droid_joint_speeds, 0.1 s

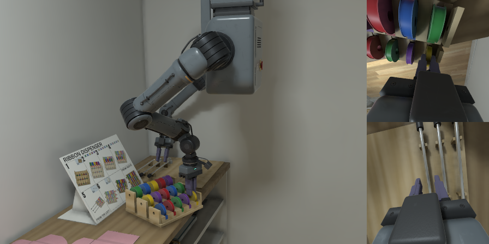R joints 55 45 -99 42 -46 34 6, 479 -420 70, 3 47 -88, 100 -5 0, 34. L joints 54 5 -117 99 -65 -40 156, 187 -2 76, 0 0 -100, -47 -88 0, 12. Torso joints 762. Base. Camera -230 1409 677, 29 -94 -20, -96 -29 -3

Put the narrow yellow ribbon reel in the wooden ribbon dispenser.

[0.00, 0.00, 0.00, 0.00, 0.00, 0.00, 0.00, 0.63, 0.00, 0.00, 0.00, 0.00, 0.00, 0.00, 0.00, 0.71, 0.000, 0.000, 0.000, 0.00]
